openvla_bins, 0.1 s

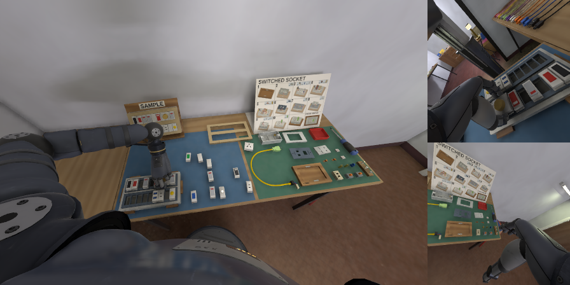R 528 86 316, 0 60 80, 46 -71 53, 96, tips 15 -12 123, 21 106 124, 4 106 125, -13 107 122, -28 104 102. L -224 162 633, 2 62 79, -17 -78 61, 40, tips 15 -18 124, 24 -73 125, 6 -74 125, -10 -42 58, -22 -41 52. Base. Camera 655, 0 -60 -80

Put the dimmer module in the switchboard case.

128 128 128 128 128 128 255 128 128 128 128 128 128 128 128 128 128 128 128 128 128 128 128 128 128 128 128 128 69 128 128 128 128 128 128 128 128 128 128 128 128 128 128 128 128 128 128
